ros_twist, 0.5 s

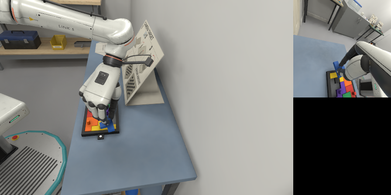R 649 181 892, 0 0 -100, -7 -100 0, 0, tips 21 51 176, 23 79 178, 9 62 91, -14 59 81, -31 59 74. Base. Camera 887 -137 1352, -22 71 -67, 93 36 7

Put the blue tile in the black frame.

twist: {linear: {x: -0.043, y: 0.110, z: -0.049}, angular: {x: -0.01, y: 0.00, z: -0.19}}
gripper: {position: 0.000}
thumb: {thumb_x: 0.000, thumb_y: 0.000, thumb_z: 0.000}
index: {index_x: 0.000, index_y: 0.000, index_z: 0.000}
middle: {middle_x: 0.000, middle_y: 0.004, middle_z: -0.003}
ring: {ring_x: 0.000, ring_y: 0.005, ring_z: -0.005}
little: {little_x: -0.002, little_y: 0.001, little_z: -0.002}
cmd_vel: {linear: {x: 0.000, y: 0.000}, angular: {z: 0.000}}
